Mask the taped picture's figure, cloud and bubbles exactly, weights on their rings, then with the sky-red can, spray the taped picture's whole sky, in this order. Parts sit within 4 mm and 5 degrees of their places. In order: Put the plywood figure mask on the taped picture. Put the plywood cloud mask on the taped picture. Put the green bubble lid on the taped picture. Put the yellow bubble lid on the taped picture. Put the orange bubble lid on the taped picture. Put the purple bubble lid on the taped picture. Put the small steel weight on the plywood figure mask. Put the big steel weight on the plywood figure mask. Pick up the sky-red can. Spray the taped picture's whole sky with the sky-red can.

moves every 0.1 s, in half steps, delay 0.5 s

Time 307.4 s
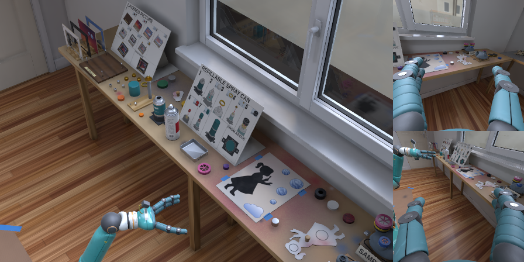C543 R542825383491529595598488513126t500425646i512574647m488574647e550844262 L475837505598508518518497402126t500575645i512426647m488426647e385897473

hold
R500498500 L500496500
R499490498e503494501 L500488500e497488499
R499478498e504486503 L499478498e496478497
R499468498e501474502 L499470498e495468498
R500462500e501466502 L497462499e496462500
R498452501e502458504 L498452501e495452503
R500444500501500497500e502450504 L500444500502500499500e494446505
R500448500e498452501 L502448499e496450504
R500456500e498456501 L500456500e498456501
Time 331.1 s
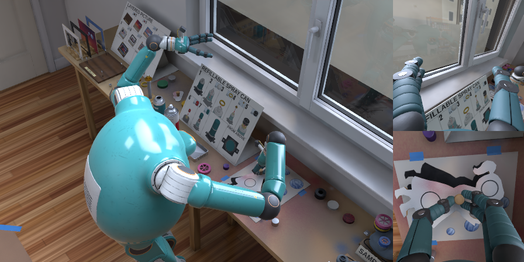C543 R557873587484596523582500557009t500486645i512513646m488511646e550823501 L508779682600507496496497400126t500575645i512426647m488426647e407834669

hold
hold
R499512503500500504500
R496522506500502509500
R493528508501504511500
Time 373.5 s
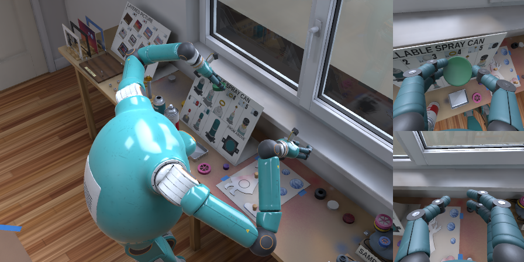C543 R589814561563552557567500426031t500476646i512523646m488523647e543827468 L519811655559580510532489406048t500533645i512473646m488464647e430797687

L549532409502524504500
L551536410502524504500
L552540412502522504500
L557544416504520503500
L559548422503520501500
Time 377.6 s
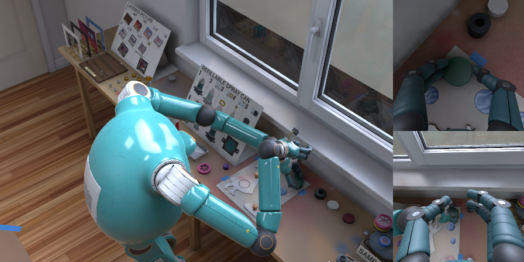C543 R589814561563552557567500426031t500476646i512523646m488523647e543827468 L598883583556583493474509404049t500534646i512473646m488464647e501826624

hold
Li500496500
hold
hold
L498486501
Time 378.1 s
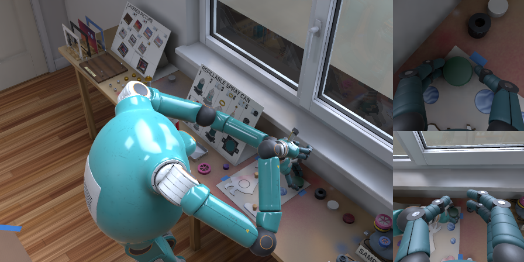C543 R589814561563552557567500426031t500476646i512523646m488523647e543827468 L598883583556583493474509404063t500541646i512464646m488458647e501826624

L496470500
L487452502498502501500e501482529
L476440505497504504500t500496500i500504500m500504500e497480544
L458428514495508503500t500495500i500505500m500505500e486482563
L439424517491512504500t500496500
L432418520491516504500t500496500
L427420520489516505500t500499500i500501500m500501500
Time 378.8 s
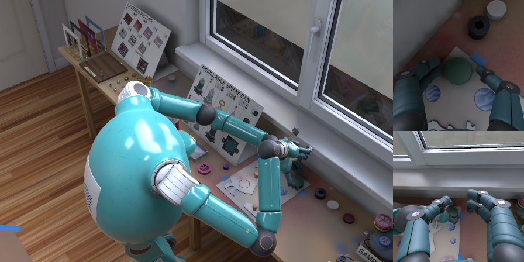C543 R589814561563552557567500426031t500476646i512523646m488523647e543827468 L598880583556582493474509404068t500543646i512458647m488457647e502825626

L426420521489516505500m500501500
L427422523489516505500e466474566
L424424527488516504500
L422424527488516504500
L420430528490514503500
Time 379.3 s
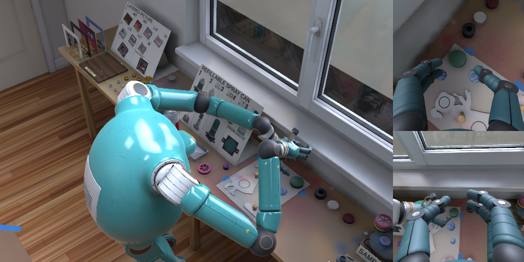C543 R589814561563552557567500426031t500476646i512523646m488523647e543827468 L586861586553583483465503406059t500538646i512462647m488462647e497821642

L418434534489512501500
L415444540488512499500
L412452548487510497500
L412464557489504496500
L414478565490500494500
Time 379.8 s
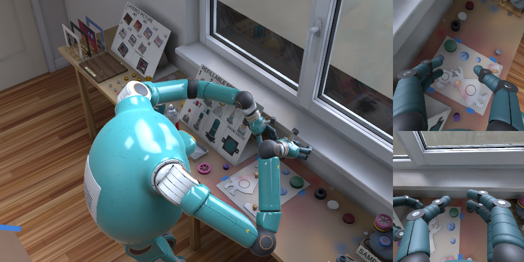C543 R589814561563552557567500426031t500476646i512523646m488523647e543827468 L566840592547582468453493412058t500538646i512463647m488462647e487815660

L417490572490498494500
L420496578492498493500
L425500582494496492500
L430500584495496494500
L433500585496494496500
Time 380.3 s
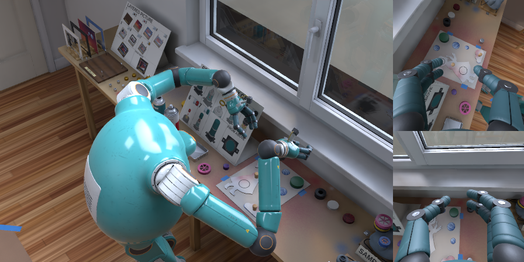C543 R589814561563552557567500426031t500476646i512523646m488523647e543827468 L543826603546577457445486417058t500538646i512463647m488463647e467812675

L432498587496492497500
L432496587496492497500e387510475
L432492587496492497500e405532467
L433490589497490499500e418536465
L433488589498488501500
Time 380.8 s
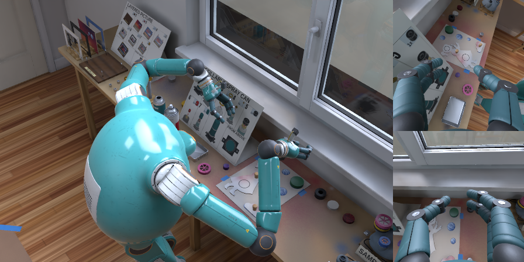C543 R589814561563552558567500426031t500476646i512523646m488523647e543827468 L522824624553571453447485417058t500538646i512463647m488463647e429809685

L433484587498488501500
L432482587498486501500
L433488587501486502500
L434496588502486504500
L438510591504486503500
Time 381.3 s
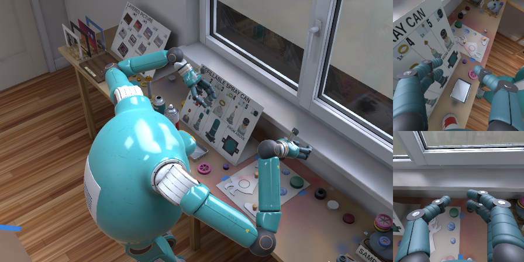C543 R589814561563552557567500426031t500476646i512523646m488523647e542827468 L504821648559567455453484413058t500538646i512463647m488463647e400811678

L442524591506486504500
L451542587510486506500
L460558582512488507500
L472572574516490510500
L480582568518490509500
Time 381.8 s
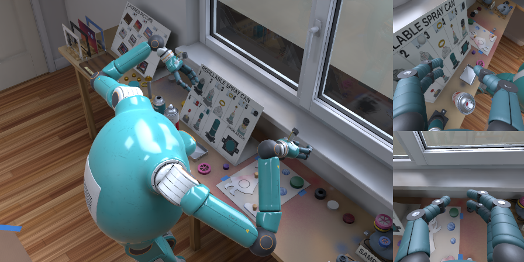C543 R589814561563552557567500426031t500476646i512523646m488523647e543827468 L486817671564567462463484408058t500538646i512463647m488463647e388816671

L485586561518492509500
L490592556518494509500
L495594554515494508500
L498596550514496506500
L501590547514498506500
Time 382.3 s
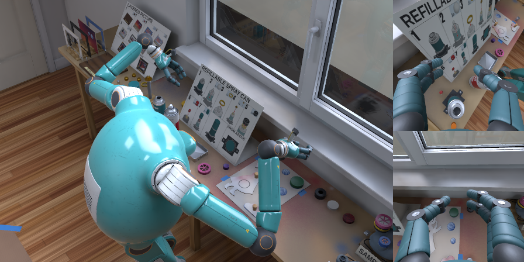C543 R589814561563552557567500426031t500476646i512523646m488523647e543827468 L474830693564573476474491404058t500538646i512463647m488463647e382819666

L501586542512498505500
L501570533509496505500
L501552524506498504500
L501530515505498502500
L500518509
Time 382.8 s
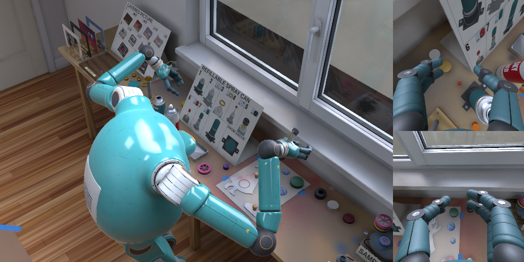C543 R589814561563552557567500426031t500476646i512523646m488523647e543827468 L471855709559580491480504402058t500538646i512463647m488463647e384824664

L499508503
hold
hold
hold
hold
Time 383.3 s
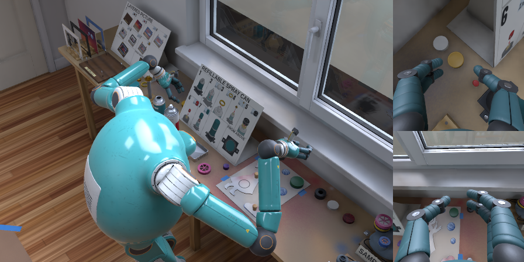C543 R589814561563552557567500426031t500476646i512523646m488523647e543827468 L471872717556583498481510402058t500538646i512463647m488463647e388829664

L507506501
L519512502
L530520503
L535526503
L528526502
L518526500
L511524499
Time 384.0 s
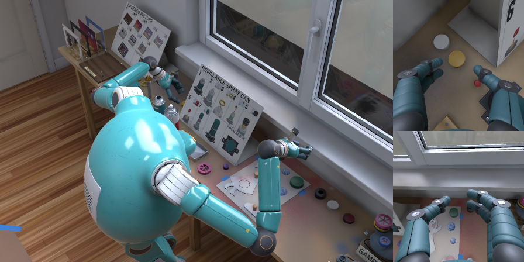C543 R589814561563552557567500426031t500476646i512523646m488523647e543827468 L471873718556583498481511402058t500538646i512463647m488463647e388830663

L509522500
L504518500t500496500i500503500m500503500
L502514499t500498500i500502500m500502500
L500506500t500496500i500503500m500503500
Lt500501500i500501500m500501500
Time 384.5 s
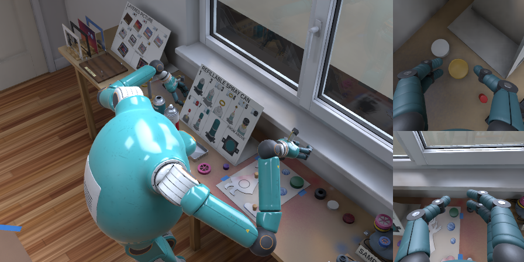C543 R589814561563552557567500426031t500476646i512523646m488523647e543827468 L478880718556583498481511402058t500538646i512463647m488463647e394833665

Lt500501500
hold
Lt500495500i500504500m500505500
Lt500493500i500507500m500507500
Lt500496499i500503499m500503499
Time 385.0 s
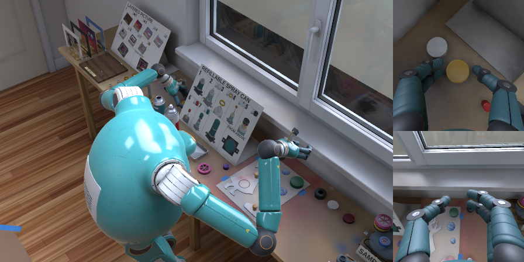C543 R589814561563552557567500426031t500476646i512523646m488523647e543827468 L480884718556583498481511402054t500535646i512465647m488465647e396835664

Lt500497500i500503500m500503500
Lt500495500i500505500m500505500
hold
Lt500499500i500501500m500501500
Lt500497499i500501500m500504499
Lt500493498i500503499m500507498
Lt500491498i500505499m500508498
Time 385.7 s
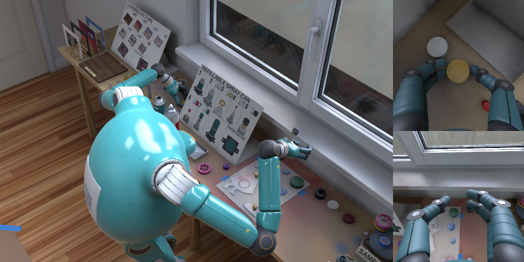C543 R589814561563552557567500426031t500476646i512523646m488523647e543827468 L480884718556583499482511402044t500531645i512470646m488470647e396835664

Lt500492498
Lt500491498i500504499m500510498
Lm500511498
hold
Lm500512498
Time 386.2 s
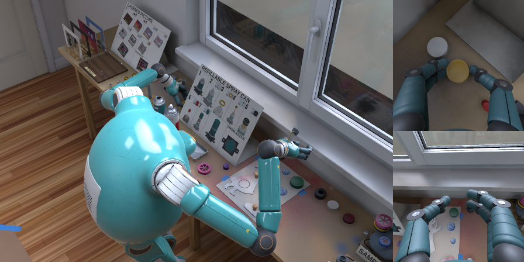C543 R589814561563552557567500426031t500476646i512523646m488523647e543827468 L480884718556583499482511402039t500528646i512474646m488471647e396835664

L500498500
L498486501
L496472500
L492456497499502503500
L488442495497502504500
L478424491494504505500
L469412486491506509500
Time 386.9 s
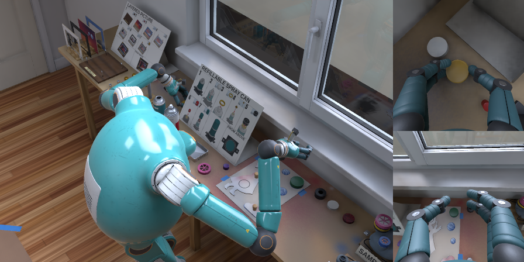C543 R589814561563552557567500426031t500476646i512523646m488523647e543827468 L480884718556583499482511402035t500527645i512479645m488470647e396835664

L467406478491506509500
L470404470489506510500
L477408458488510508500
L487412446489516505500
L502426432490518503500
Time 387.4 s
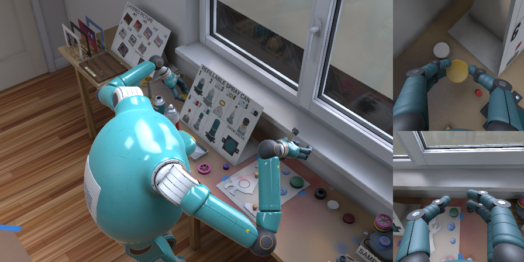C543 R589814561563552557567500426031t500476646i512523646m488523647e543827468 L477870717554584496480508402035t500527645i512479645m488470647e392828667

L516440420491518500500
L530456412492518497500
L539472407494520496500
L547486405495518494500
L552494407496518493500
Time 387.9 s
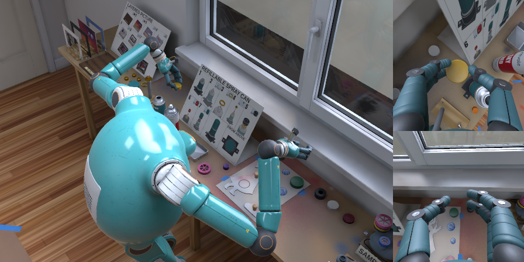C543 R589814561563552557567500426031t500476646i512523646m488523647e543827468 L470845707547587484471498404035t500527645i512479645m488470647e387816671

L555500408496518493500
L556504410496516493500
L558506411496516493500
L559506413496516493500
L560506414497516495500
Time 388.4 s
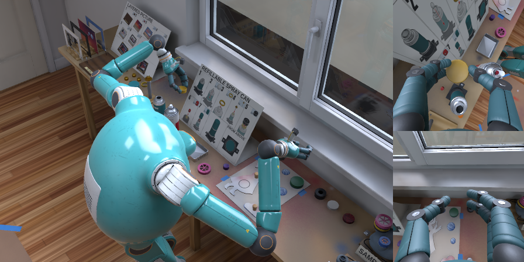C543 R589814561563552557567500426031t500476646i512523646m488523647e543827468 L478835683545585471455493411035t500527645i512479645m488470647e389814672

L564506413498516496500
L565506414499514498500
L565506414502514499500e592500524
L566502416503514501500e606508517
L567498415503514501500e620514508
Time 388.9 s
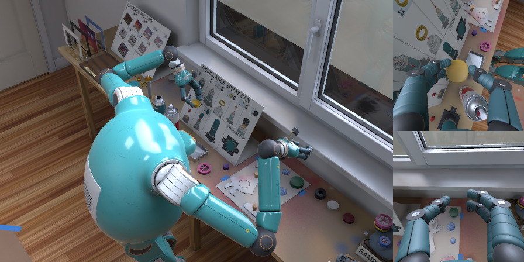C543 R589814561563552557567500426031t500476646i512523646m488523647e543827468 L493835659545581462442494419035t500527645i512479645m488470647e398815676

L570494416504512503500e631514498
L569494414505512506500e640514486
L570488416508510507500
L568490417510510506500
L571498418512506505500
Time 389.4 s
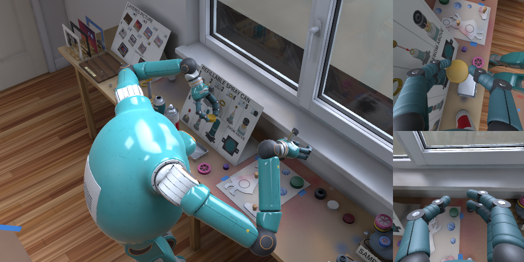C543 R589814561563552557567500426031t500476646i512523646m488523647e543827468 L510837635539581457431495428035t500527645i512479645m488470647e421814683

L573504422511502504500
L575518425510498502500
L573530431508492498500
L573544435506488495500
L571552440505484491500
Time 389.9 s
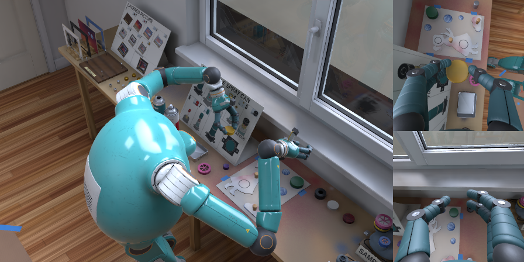C543 R589814561563552557567500426031t500476646i512523646m488523647e543827468 L529835612529586458424495435035t500527645i512479645m488470647e458816678

L569562446503478487500
L565568452500476487500
L564574457498476487500
L563576460498478487500
L562574463498480487500
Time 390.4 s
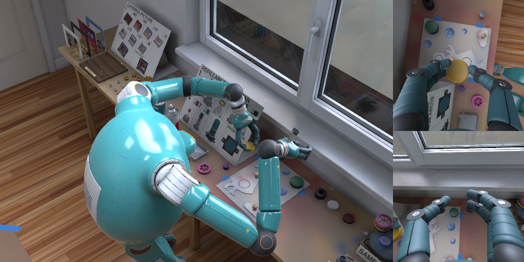C543 R589814561563552557567500426031t500476646i512523646m488523647e543827468 L548842593529590467426499432035t500527645i512479645m488470647e483817662

L555570466499484489500
L545558473500488491500
L531542482498490492500
L520526490497492495500
L511518495
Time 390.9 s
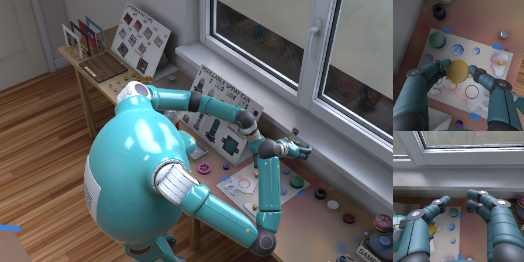C543 R589814561563552557567500426031t500476646i512523646m488523647e543827468 L567861580544587476441507419035t500527645i512479645m488470647e491827646

L506508499
hold
hold
hold
hold
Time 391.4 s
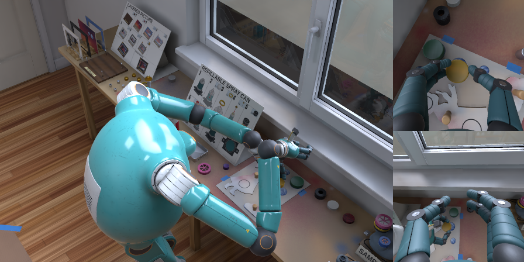C543 R589814561563552557567500426031t500476646i512523646m488523647e543827468 L577874573552583481451510413035t500527645i512479645m488470647e493833635

L505510497
L512520496
L513526496
L512526496e505500491
L508522498
L504516500
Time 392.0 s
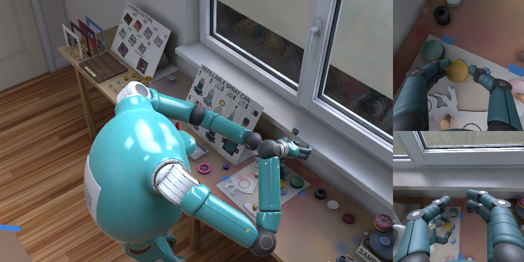C543 R589814561563552557567500426031t500476646i512523646m488523647e543827468 L578875573552583481451510413035t500527645i512479645m488470647e493834634

L501514497
L500512500
L500508500
Lt500494499m500509498
Lt500498500i500501500m500503500
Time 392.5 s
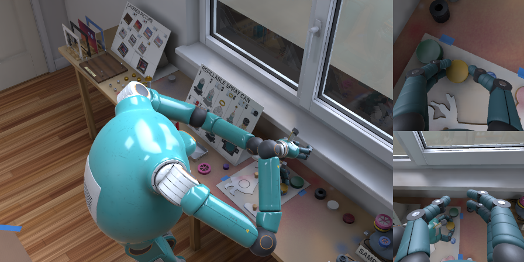C543 R589814561563552557567500426031t500476646i512523646m488523647e543827468 L581881572552583481451510413035t500527645i512479645m488470647e493834632

Lt500501500i500499500m500499500
Lt500502500i500497500m500498500
Lt500503500i500496500m500497500
Lt500504500i500495500m500496500
Lt500508500i500489501m500494500
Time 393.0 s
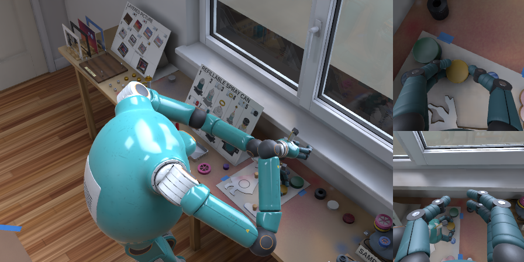C543 R589814561563552557567500426031t500476646i512523646m488523647e543827468 L581883572552583481451511413036t500527646i512479645m488470647e493835631

Li500490501m500497500
Li500492501
Lm500500499
hold
hold
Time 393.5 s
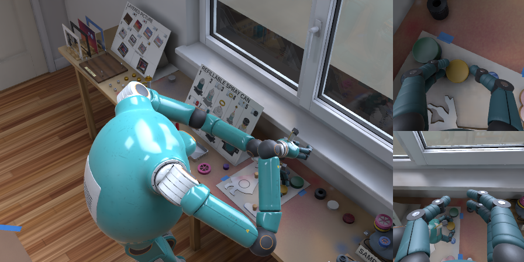C543 R589814561563552557567500426031t500476646i512523646m488523647e543827468 L581883572552583481451510413045t500532646i512474645m488466647e493835631

L498486501i500499500
L495470503
L489450505
L480438510501500502500t500496500i500504500m500504500
L469426518500504504500t500496499i500502500m500502500e502472539
L457418526499508507500t500497500i500503500m500503500
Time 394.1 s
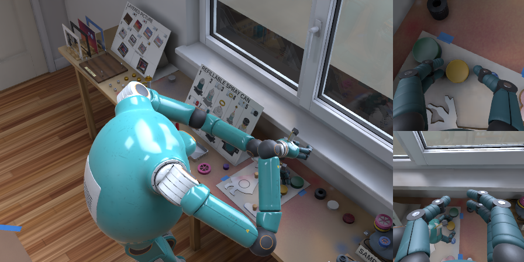C543 R589814561563552557567500426031t500476646i512523646m488523647e543827468 L581883572552583481451510413056t500537646i512465647m488464646e493835631

L451412531499508507500t500497500i500502500m500502500
L445412534500508509500t500494499i500505499m500505499
L443414537498506510500t500499500i500501500m500501500
L443416542498504510500t500502500e487462551
L442422549497502508500e482462554
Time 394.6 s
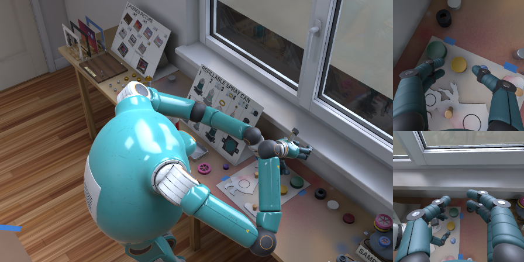C543 R589814561563552557567500426031t500476646i512523646m488523647e543827468 L576867575550584480450510414051t500534645i512466647m488466646e493831637

L441428556495500509500
L438436564494494510500
L436442570495490509500
L436452574495488507500
L436462578494486505500
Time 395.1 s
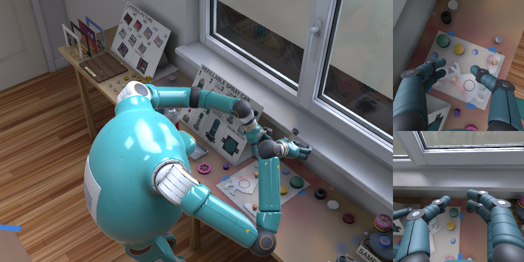C543 R589814561563552557567500426031t500476646i512523646m488523647e543827468 L561844585543587476445505417047t500532645i512469647m488468646e491822650

L434472584494482505500
L435480586494478505500
L438486587493476504500
L436492587495474503500
L436496587496474502500
